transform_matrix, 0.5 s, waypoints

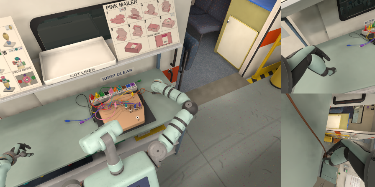R 501 -588 43, -58 -37 -73, 55 -83 -1, 0, tips 13 30 105, 13 50 106, 6 36 54. L 428 363 200, 9 -41 -91, -98 -20 0, 16, tips 13 -19 104, 13 -59 105, 5 -36 62. Base. Camera -170 14 1096, 58 -28 -76, -44 -90 -2
right matrix: 0.602 0.551 -0.578 0.501 0.406 -0.834 -0.373 -0.588 -0.687 -0.010 -0.726 0.043; gripper: 0.000; thumb: 0.013 0.030 0.105; index: 0.013 0.050 0.106; middle: 0.006 0.036 0.054
left matrix: 0.185 -0.979 0.085 0.428 -0.887 -0.203 -0.414 0.363 0.423 0.001 -0.906 0.200; gripper: 0.016; thumb: 0.013 -0.019 0.104; index: 0.013 -0.059 0.105; middle: 0.005 -0.036 0.062
base: 0.000 0.000 0.000

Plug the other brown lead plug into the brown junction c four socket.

right matrix: 0.718 0.641 -0.273 0.531 0.633 -0.763 -0.127 -0.550 -0.290 -0.081 -0.954 0.139; thumb: 0.015 0.053 0.095; index: 0.018 0.026 0.095; middle: 0.006 0.037 0.053
left matrix: 0.184 -0.979 0.085 0.428 -0.887 -0.203 -0.414 0.363 0.423 0.001 -0.906 0.200; index: 0.012 -0.059 0.105; middle: 0.005 -0.037 0.062
